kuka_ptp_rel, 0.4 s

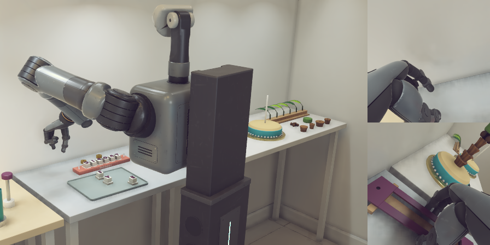R joints 19 63 -34 97 33 -102 123, 509 -493 22, -1 0 -100, -13 -99 0, 47, tips 16 15 123, 26 78 125, 6 79 124, -13 40 59. L joints 101 37 -114 100 59 -62 117, 630 23 105, 1 0 -100, -95 -31 -1, 20, tips 17 -21 124, 26 -72 125, 6 -43 75, -13 -40 67. Torso joints 621. Base. Camera -837 1081 763, 60 -75 -29, -77 -63 4

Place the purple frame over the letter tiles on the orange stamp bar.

R: PTP_REL {A1 1.16, A2 4.57, A3 1.40, A4 11.69, A5 2.44, A6 -3.48, A7 -4.47}
R: GRIP(32.0)
R: SET_thumb({thumb_x 0.3, thumb_y -1.4, thumb_z 0.2})
R: SET_index({index_x -0.1, index_y 1.3, index_z -0.3})
R: SET_ring({ring_x -0.1, ring_y 1.0, ring_z -1.2})
L: PTP_REL {A1 0.04, A2 0.02, A3 0.04, A4 -0.06, A5 0.12, A6 0.01, A7 -0.14}
SET_torso({t1 -0.9})
